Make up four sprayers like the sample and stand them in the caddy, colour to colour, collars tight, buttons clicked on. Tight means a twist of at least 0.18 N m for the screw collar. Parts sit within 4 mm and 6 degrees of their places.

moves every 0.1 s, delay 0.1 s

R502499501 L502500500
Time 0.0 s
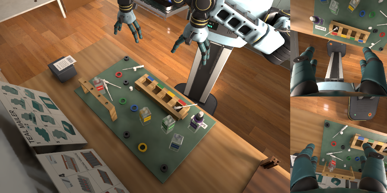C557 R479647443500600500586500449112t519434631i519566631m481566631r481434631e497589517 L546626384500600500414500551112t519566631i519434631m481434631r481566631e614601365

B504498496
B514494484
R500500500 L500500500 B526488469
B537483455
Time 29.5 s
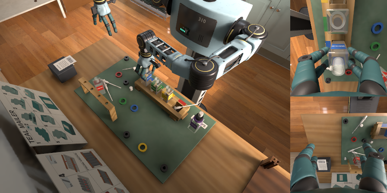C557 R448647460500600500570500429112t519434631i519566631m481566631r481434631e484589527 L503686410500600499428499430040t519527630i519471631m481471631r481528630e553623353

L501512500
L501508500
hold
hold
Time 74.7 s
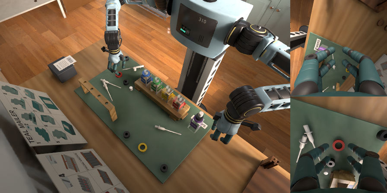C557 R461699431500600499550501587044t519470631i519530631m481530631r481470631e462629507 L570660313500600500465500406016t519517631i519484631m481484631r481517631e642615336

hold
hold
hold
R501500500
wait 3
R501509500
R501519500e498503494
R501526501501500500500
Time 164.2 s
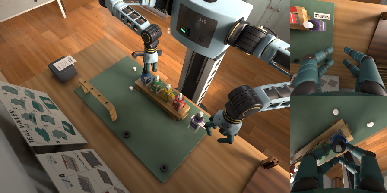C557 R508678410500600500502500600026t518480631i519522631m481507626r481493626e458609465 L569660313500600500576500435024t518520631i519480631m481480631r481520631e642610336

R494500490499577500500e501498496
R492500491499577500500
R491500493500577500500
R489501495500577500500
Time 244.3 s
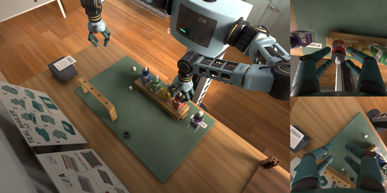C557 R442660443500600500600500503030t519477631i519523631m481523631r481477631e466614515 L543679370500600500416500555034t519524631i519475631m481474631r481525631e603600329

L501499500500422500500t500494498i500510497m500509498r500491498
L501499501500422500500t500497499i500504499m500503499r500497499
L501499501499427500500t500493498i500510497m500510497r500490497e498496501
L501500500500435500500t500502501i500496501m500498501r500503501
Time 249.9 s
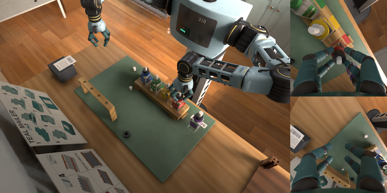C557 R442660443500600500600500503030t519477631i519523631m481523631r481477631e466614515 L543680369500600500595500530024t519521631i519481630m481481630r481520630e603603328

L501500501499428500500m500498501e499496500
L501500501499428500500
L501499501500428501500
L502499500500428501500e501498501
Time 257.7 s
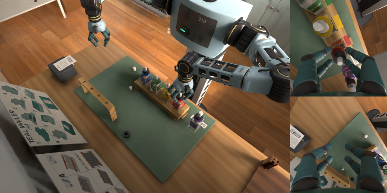C557 R442660443500600500600500503030t519477631i519523631m481523631r481477631e466613515 L543680369500600500596500527031t518523631i519477631m481476632r481523631e604603328

L501500500
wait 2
L501491500
L501481500
L502468498500499500500
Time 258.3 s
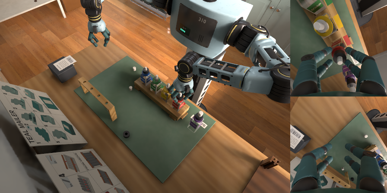C557 R442660443500600500600500503030t519477631i519523631m481523631r481477631e466613515 L543678369500600500596500527031t518523631i519477631m481476632r481523631e604602328

L505461493500497500500e516485504
L511460479500491500500
L518464464500485500500
L525471449500479499500
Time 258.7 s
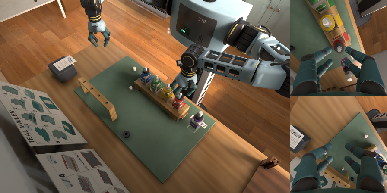C557 R442660443500600500600500503030t519477631i519523631m481523631r481477631e466614515 L545666364499600500594501534030t518523631i519477631m481476632r481523631e613599329

L530478439500474499500
L533485434500470499500
L534490432500468499500
L534494431500467499500
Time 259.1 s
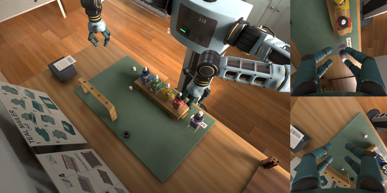C557 R442659443500600500600500503030t519477631i519523631m481523631r481477631e466614515 L554660345499600501580500560030t518523631i519477631m481476632r481523631e630604332

L534496431499468499500
L533499433499471499500
L531500437499475499500e520508509
L527501448499481499500
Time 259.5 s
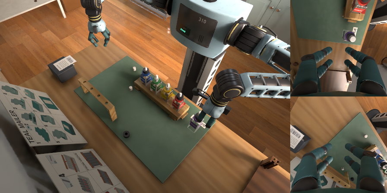C557 R442659443500600500600500503030t519477631i519523631m481523631r481477631e466614515 L564659323499600501557499582030t518523631i519477631m481476632r481523631e640610335

L521501460499487499500
L513501476
L507500488
hold
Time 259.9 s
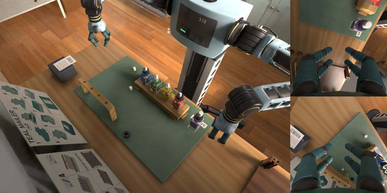C557 R442659443500600500600500503030t519477631i519523631m481523631r481477631e466614515 L569660313500600501547499588030t518523631i519477631m481476632r481523631e642610336

hold
hold
hold
B498500500
B491500500
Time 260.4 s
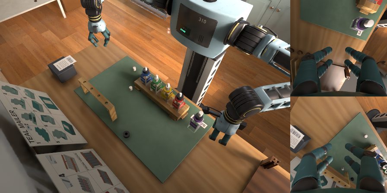C557 R442660443500600500600500503030t519477631i519523631m481523631r481477631e466614515 L570660313500600501547499588030t518523631i519477631m481476632r481523631e642610337

B482500500
B472500500
B463500500
B454500500
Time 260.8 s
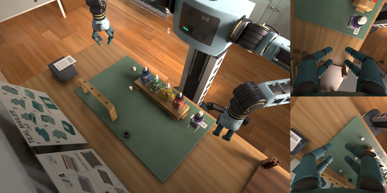C557 R450660450500600500600500503030t519477631i519523631m481523631r481477631e474614523 L577660320500600501547499588030t518523631i519477631m481476632r481523631e650611344

B446500500
B440500499
B435500499
B431500500
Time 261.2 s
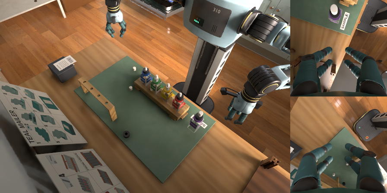C557 R467659467500600500600500503030t519477631i519523631m481523631r481477631e491614540 L594660337500600501547499588030t518523631i519477631m481476632r481523631e667611361

B429500500
B428500500
B428500500
B429500500
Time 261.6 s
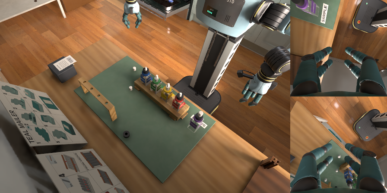C557 R488659488500600500600500503030t519477631i519523631m481523631r481477631e512614561 L616659359500600501547499588030t518523631i519477631m481476632r481523631e688610382

B433500499
B438500499
B443500500
B450500500
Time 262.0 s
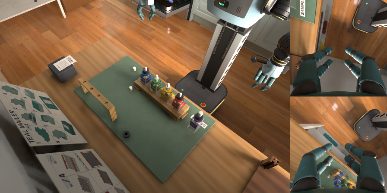C557 R507659507500600500600500503030t519477631i519523631m481523631r481477631e531613579 L634659377500600500547499588030t518523631i519477631m481476632r481523631e707610400

B458500500
B467500500
B476500500
B486500500
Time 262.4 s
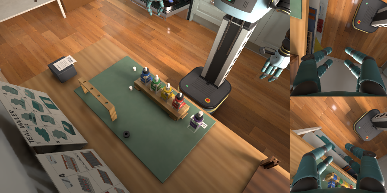C557 R518659518500600500600500503030t519477631i519523631m481523631r481477631e541614590 L645659388500600500547500588030t518523631i519477631m481476632r481523631e717610410

hold
hold
hold
hold
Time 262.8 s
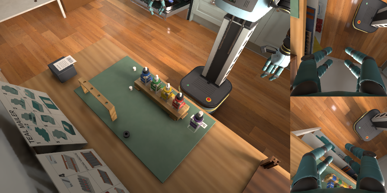C557 R518660518500600500600500503030t519477631i519523631m481523631r481477631e542614590 L645660388500600501547499588030t518523631i519477631m481476632r481523631e718610411

hold
hold
R501501501 L501501501
R500504500e499504499 L500504500e499503499
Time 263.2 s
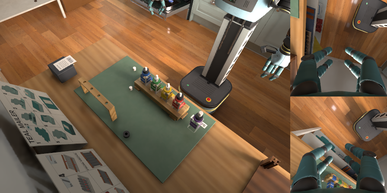C557 R519659518500600500600500503030t519477631i519523631m481523631r481477631e542614591 L646659388500600501547499588030t518523631i519477631m481476632r481523631e718610412

R500508500e499508499 L500508500e499508500
R501512501e499513499 L501512501e499513500
R501516501e500517499 L501516501e499517500
R501520501e499521499 L501520501e499521500
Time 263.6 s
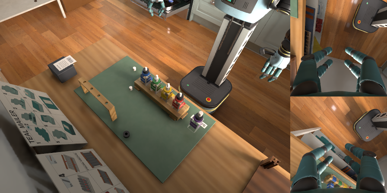C557 R518663518500600500600500503030t519477631i519523631m481523631r481477631e542617591 L645663388500600501547499588030t518523631i519477631m481476632r481523631e718614412

R501524500e499525499 L501524501e499525499
R500528500e499527499 L501529500e499526499
R501531501e500526500 L501531500e499526499
R501528501e500524500 L501528501e499524500
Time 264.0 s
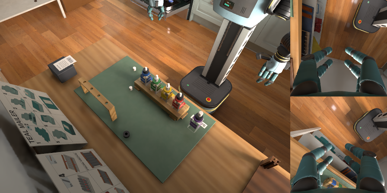C557 R518672518500600500600500503030t519477631i519523631m481523631r481477631e542625591 L645672388500600501547499588030t518523631i519477631m481476632r481523631e718622411

R501527501e500525500 L501527501e499525500
R501527501e500527499 L501527501e499527500
R501529501e499530499 L500529501e499529499
R500528501e499528499 L500528501e499528500
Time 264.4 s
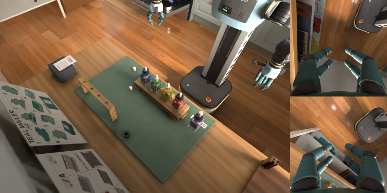C557 R518681518500600500600500503030t519477631i519523631m481523631r481477631e542633591 L646681388500600501547499588030t518523631i519477631m481476632r481523631e718630411

R500528501e499527499 L501527501e499527499
R500525501e500524499 L501524501e499525500
R501525501e500526499 L501525501e499526500
R501526500e500528499 L501527500e499527500
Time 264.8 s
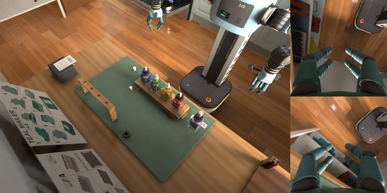C557 R518689518500600500600500503030t519477631i519523631m481523631r481477631e542642591 L645689388500600501547499588030t518523631i519477631m481476632r481523631e718639411

R501529500e499530499 L501529500e499530500
R501531500e499531499 L501531500e499531499
R501530501e500529499 L500529501e499529499
R501526501e500527499 L501526501e499527499
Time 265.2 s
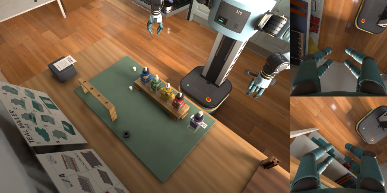C557 R518699518500600500600500503030t519477631i519523631m481523631r481477631e542651591 L646699388500600501547499588030t518523631i519477631m481476632r481523631e718648411

R501525501e500526500 L501525501e499525500
R501525501e500526499 L501525501e499526500
R500528501e500529499 L500528501e499528500
R500530500e499530499 L500530501e499530499
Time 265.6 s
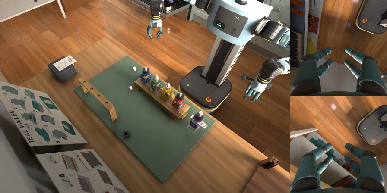C557 R518707518500600500600500503030t519477631i519523631m481523631r481477631e542660591 L646707388500600501547499588030t518523631i519477631m481476632r481523631e718656411

R500528501e499529499 L500528500e499528499
R501525500e500525499 L501525500e499525500
R501526501e500526500 L501526500e500526500
R501527501e500527499 L501527501e500528500
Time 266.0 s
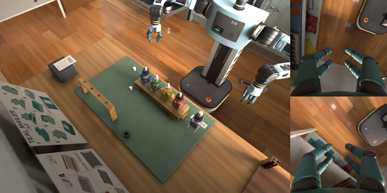C557 R518716518500600500600500503030t519477631i519523631m481523631r481477631e542668591 L645716388500600501547499588030t518523631i519477631m481476632r481523631e718665411

R501529501e500530499 L501529501e499530500
R500529500e499530499 L501530501e499530500
R501530500e499531499 L501530501e499530500
R501530501e499531499 L500530500e499531499
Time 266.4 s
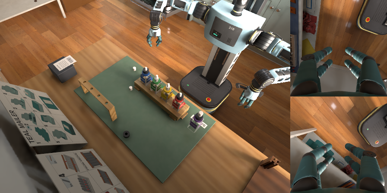C557 R518725518500600500600500503030t519477631i519523631m481523631r481477631e542678591 L646725388500600501547499588030t518523631i519477631m481476632r481523631e718675412

R501530501e500530500 L500529500e499529499
R500528501e500527500 L500528500e499527499
R500524500e500524499 L501524501e500524500
R500523500e500524499 L501524501e500524500
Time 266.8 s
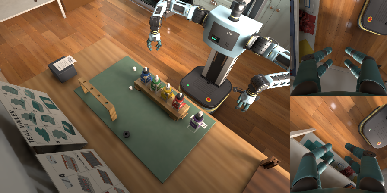C557 R518734518500600500600500503030t519477631i519523631m481523631r481477631e542687591 L645734388500600501547499588030t518523631i519477631m481476632r481523631e718683411

R501525500e500526499 L501526501e500526500
R501528501e500528499 L501528500e499528500
R501530501e500530500 L500530500e499530500
R501531501e500531500 L500530500e499531499
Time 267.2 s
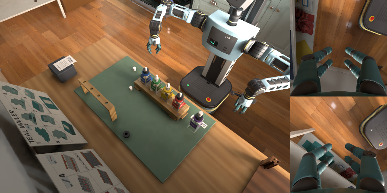C557 R518743518500600500600500503030t519477631i519523631m481523631r481477631e542695591 L646743388500600501547499588030t518523631i519477631m481476632r481523631e718692411

R501530501e500530499 L500529501e499530499
R500527500e499528499 L501527501e500528500
R500526500e499527499 L501526501e500527500
R500524500e499526499 L501524500e500526500
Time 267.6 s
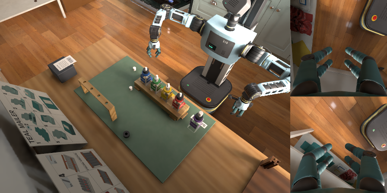C557 R518752518500600500600500503030t519477631i519523631m481523631r481477631e542704591 L646752388500600501547499588030t518523631i519477631m481476632r481523631e718701411

R501522501e500525499 L501522500e499525500
R501518501e500524499 L500518500e499523500
R501514501e500519499 L500514501e499518499
R500509500e499512499 L500510501e499512500
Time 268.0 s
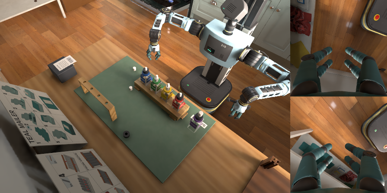C557 R518758518500600500600500503030t519477631i519523631m481523631r481477631e542712591 L645758388500600501547499588030t518523631i519477631m481476632r481523631e718709411

hold
hold
hold
L501500500
hold
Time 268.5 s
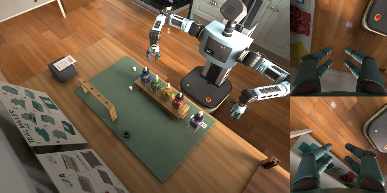C557 R518759518500600500600500503030t519477631i519523631m481523631r481477631e542713590 L646759388500600501547499588030t518523631i519477631m481476632r481523631e718710411

hold
R502501501t500499500i500501500m500501500
R510504503504502500500t500492500i500508500m500508500r500492500
R521508504508504500500
R535514506513507500500
R547519506516510499500r500497500
